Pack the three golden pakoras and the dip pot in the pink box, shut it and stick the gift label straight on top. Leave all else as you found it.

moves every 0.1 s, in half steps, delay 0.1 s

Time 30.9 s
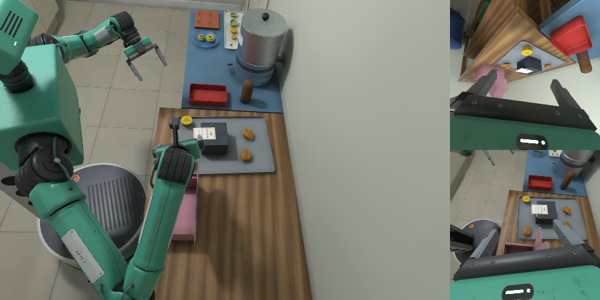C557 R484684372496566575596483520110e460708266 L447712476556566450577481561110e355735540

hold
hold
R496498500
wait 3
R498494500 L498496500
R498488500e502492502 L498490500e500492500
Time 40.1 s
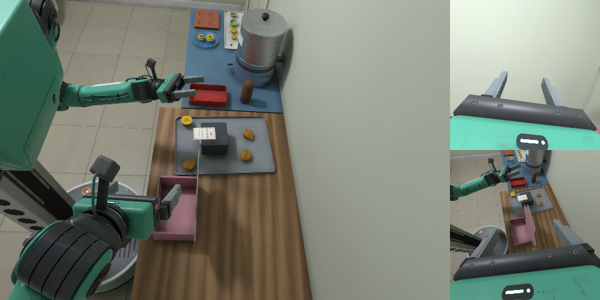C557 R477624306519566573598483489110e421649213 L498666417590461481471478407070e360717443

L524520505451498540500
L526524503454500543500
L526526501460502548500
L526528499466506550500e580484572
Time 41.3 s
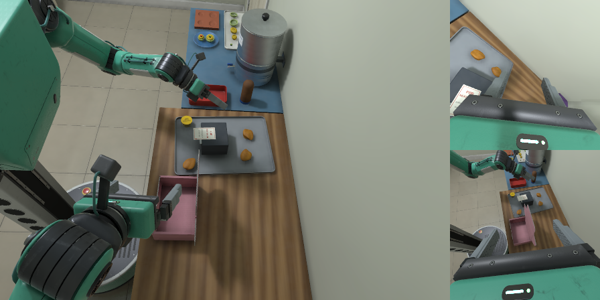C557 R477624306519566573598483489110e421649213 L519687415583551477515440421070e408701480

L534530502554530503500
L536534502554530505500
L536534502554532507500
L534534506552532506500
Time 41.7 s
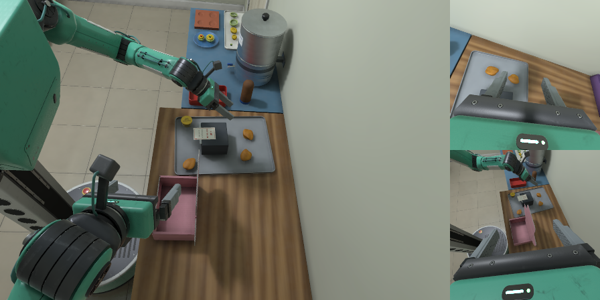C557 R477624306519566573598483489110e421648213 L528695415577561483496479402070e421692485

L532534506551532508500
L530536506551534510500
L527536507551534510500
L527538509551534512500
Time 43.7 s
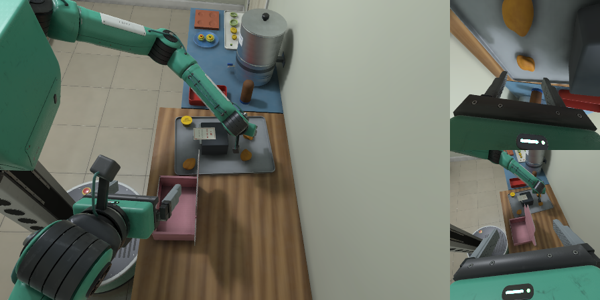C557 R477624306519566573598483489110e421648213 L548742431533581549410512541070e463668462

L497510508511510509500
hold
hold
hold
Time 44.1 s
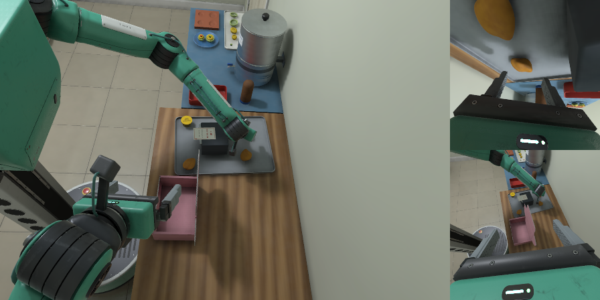C557 R477624306519566573598483489110e421648213 L548745432530579554413500549070e464668458

hold
L496498502
hold
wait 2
L502506498500500500505
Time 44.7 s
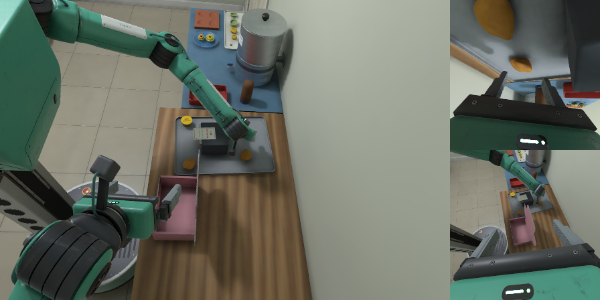C557 R477624306519566573598483489110e421648213 L548745432530579554413500549070e464668459

L507518495
L511530505
L514536520498500500496
L511534526
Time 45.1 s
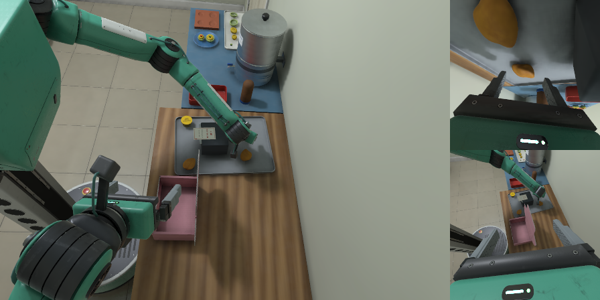C557 R477624306519566573598483489110e421648213 L550751433530579554413500549075e464670455

L509530521500500500496
L506524517
L504516515
L501506508
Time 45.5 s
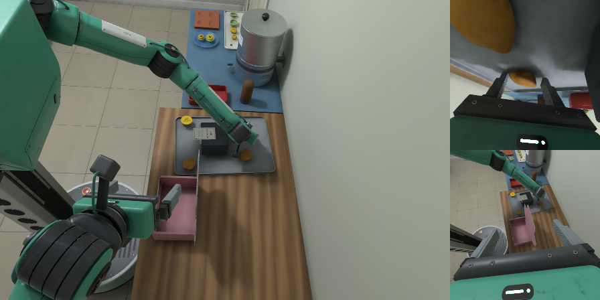C557 R477624306519566573598483489110e421648213 L553757437530579554413499549067e464672451

hold
hold
L498502504500498500496
hold
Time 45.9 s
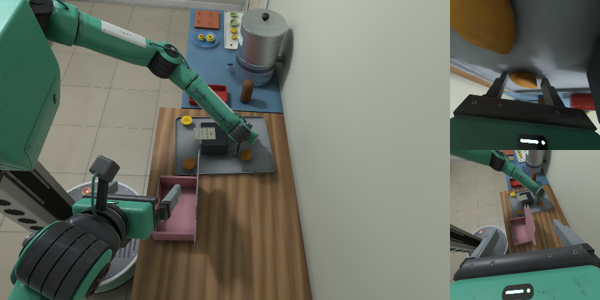C557 R477624306519566573598483489110e421648213 L553757437531579553413500549066e464673451

L497502506500500502496
hold
L495502505500500500496
hold
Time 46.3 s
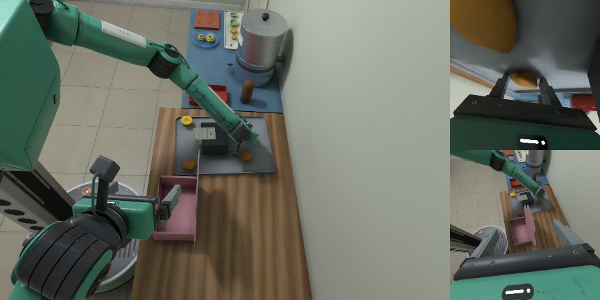C557 R477624306519566573598483489110e421649213 L553757437531579553413501549056e464673451

L496502503502498502496
hold
L496502503500500502496
hold
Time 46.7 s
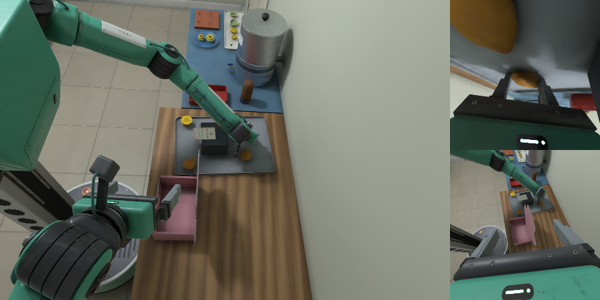C557 R477624306519566573598483489110e421648213 L553757437531579554413501549052e464673451

L495502505500500500496
hold
L496502503500498502496
hold
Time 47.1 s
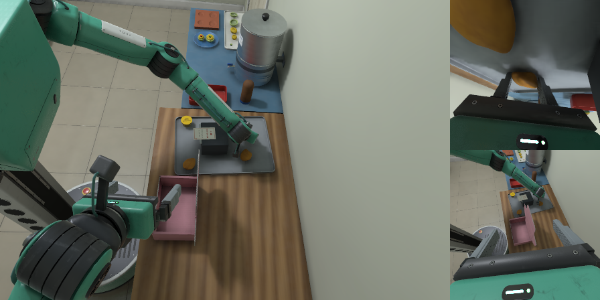C557 R477624306519566573598483489110e421648213 L553757437531579553413501549050e464673451

hold
L494480499500500500506e505486507
L490454497500502500500
L479430491500508500500
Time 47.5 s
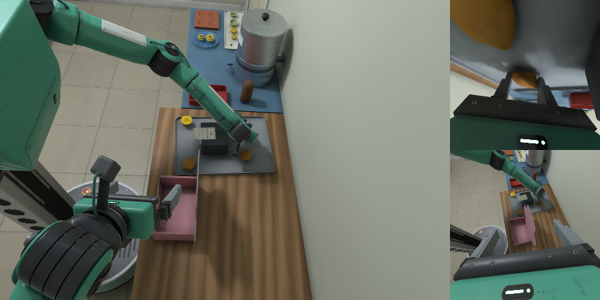C557 R477624306519566573598483489110e421648213 L553755437531579553413501549049e464672452

L460420483500516502500
L436426476500526502500
L413434471500532502500
L399444466500534502500
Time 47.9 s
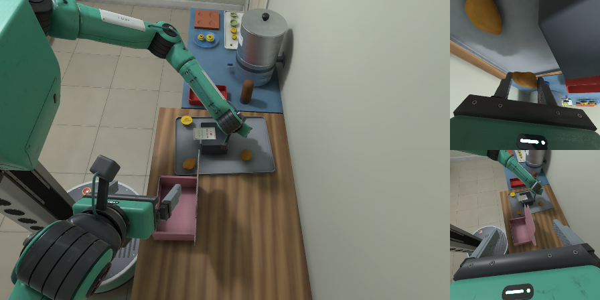C557 R477624306519566573598483489110e421648213 L541739433538579548422500562049e462665468

L398452463498532502500e472476563
L396456457498530502500
L397460449500528502500
L398464441500528500500
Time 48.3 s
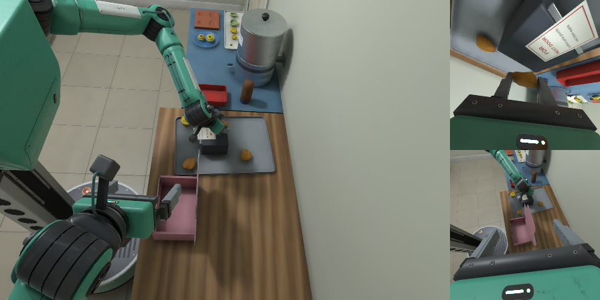C557 R477624306519566573598483489110e421648213 L519729424547580537438500579049e455660483

L401468434500528500500
L408474424500526502500
L414480415500526502500
L423488404500526502500
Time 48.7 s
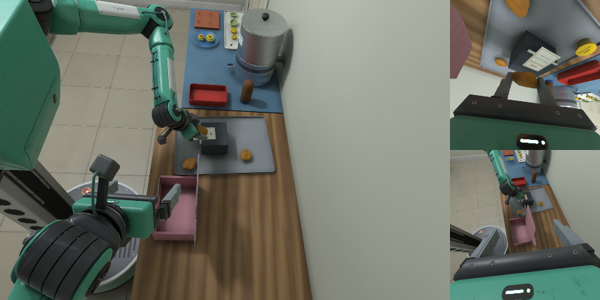C557 R477624306519566573598483489110e421648213 L498722408554580527456500590049e453660485

L432494395500526502500e534522434
L447500391498524500500
L459506386498522500500
L472512382500520502500
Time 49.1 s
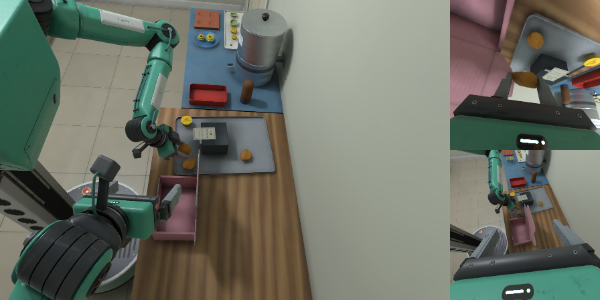C557 R477624306519566573598483489110e421648213 L485722385557580516474500597049e460666471

L484518381500518502500
L494522382498518500500
L504526384498518500500
L510526388498516500500
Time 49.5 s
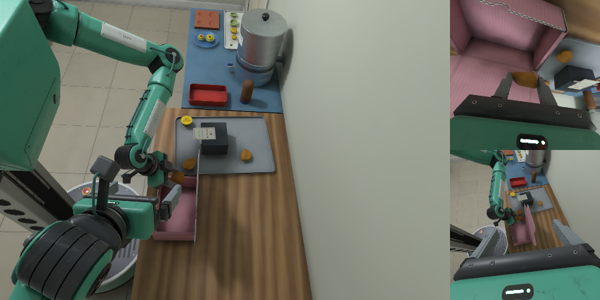C557 R477624306519566573598483489110e421648213 L483727358559581508488499599049e465672448

L511524397498514500500
L508518418498512500500
L505512444498508500500
L503504476
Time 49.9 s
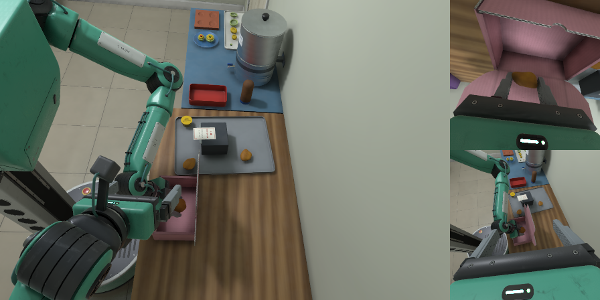C557 R477624306519566573598483489110e421648213 L485732337559581502497499600049e466674428

L500500496
hold
hold
L502516504
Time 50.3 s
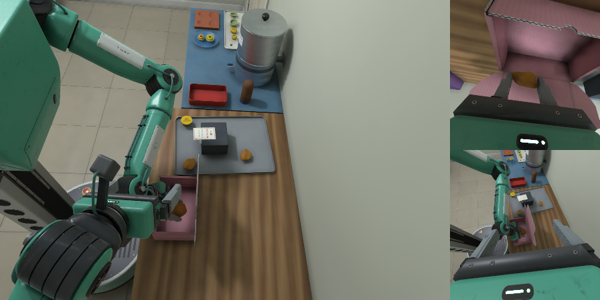C557 R477624306519566573598483489110e421648213 L485732335559581501498500600049e466675425

L505536507
L509552511
L511562511500502500500
L513564510
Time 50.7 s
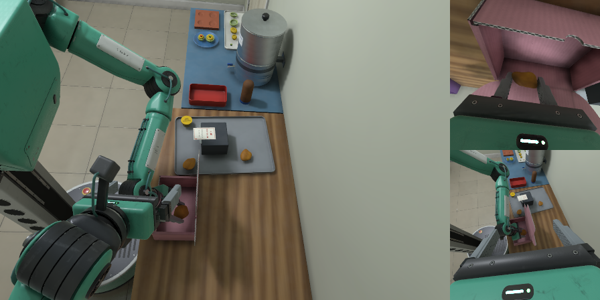C557 R477624306519566573598483489110e421648213 L487742336559581501498500600049e464677426

L511556505
L508546503
L508538503
L506528503
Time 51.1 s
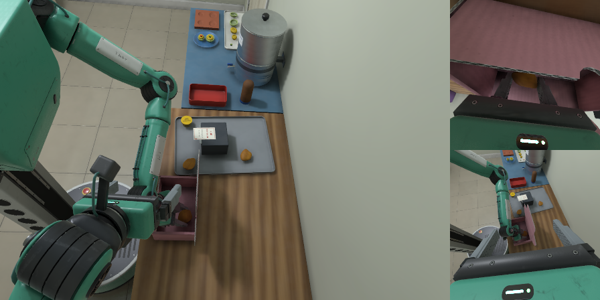C557 R477624306519566573598483489110e421648213 L490754337559581501499500600049e461681425

L502518502
L500508502
L500500502500500500516
hold
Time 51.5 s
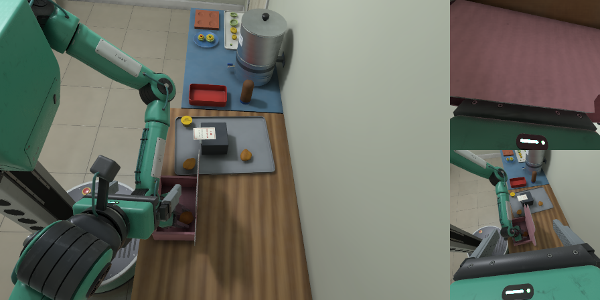C557 R477624306519566573598483489110e421648213 L491758337559581501499500600050e460683425

hold
hold
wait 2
L494476501
L486448502
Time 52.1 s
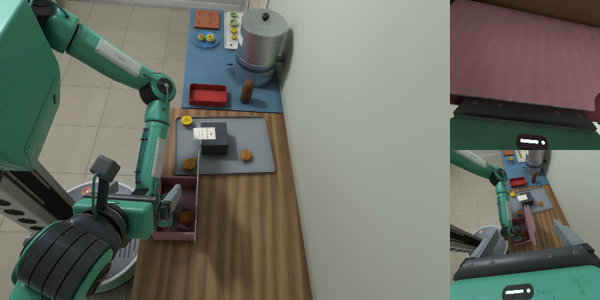C557 R477624306519566573598483489110e421648213 L491757337559581501499500600065e460683425

L479426504
L475414509500502500500e524466517
L473422537498510500500
L471444569498520498500
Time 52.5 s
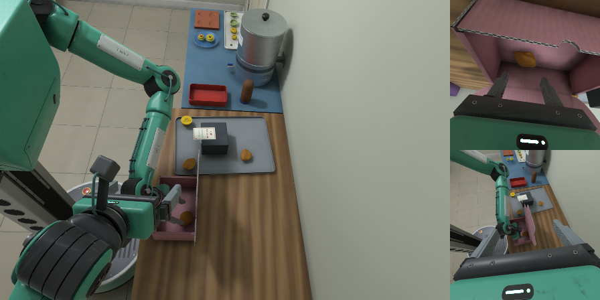C557 R477624306519566573598483489110e421648213 L486741338559581499501500600065e464678428

L474476598498528496500
L478500612498532496500
L483508621498534496500
L484506619497536496500
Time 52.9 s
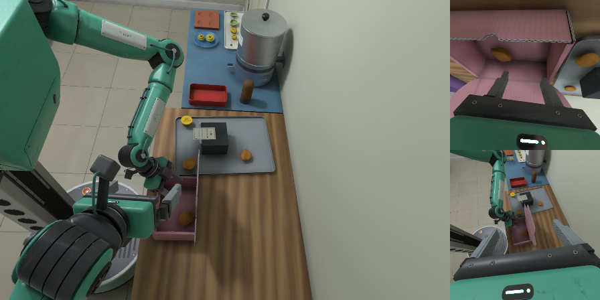C557 R477624306519566573598483489110e421648213 L481737360559579485522501597065e465670452

L487502619497536496500
L489500620498536496500
L491498620499536494500
L493498620497534496500
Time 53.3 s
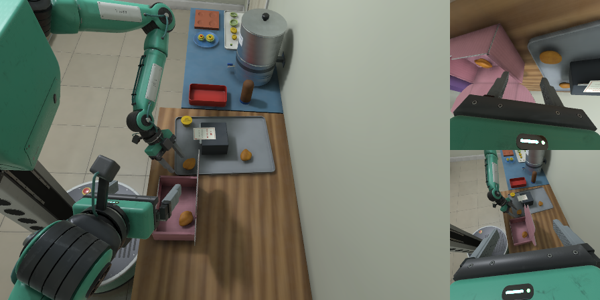C557 R477624306519566573598483489110e421648213 L479737386556576468548502588065e455657484

L498500619497532496500e423424601
L497502621498532496500e419428587
L500508619498530498500
L500512617498528498500
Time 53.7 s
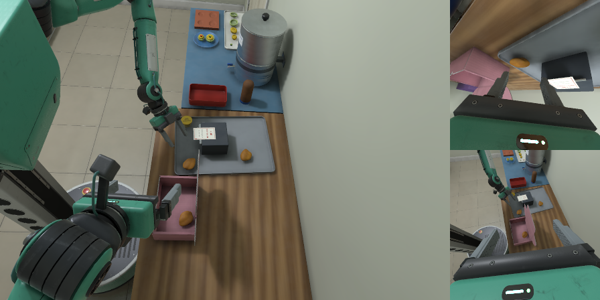C557 R477624306519566573598483489110e421648213 L479737413549574453568501573065e437641508

L498518617498526498500
L500524619498524498500
L498526613498520498500
L497528606498518498500
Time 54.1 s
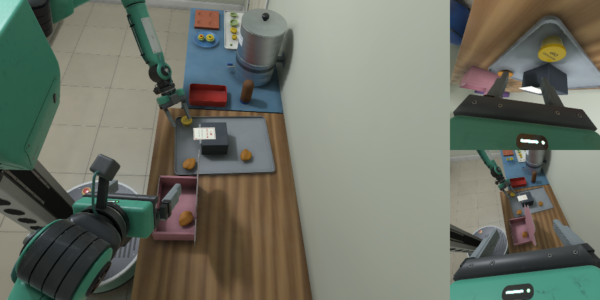C557 R477624307519566573598483489110e421648213 L479742439541572444581500559065e419634519

L498524584498514498500
L497516554498508500500
L499506528500504500500
hold
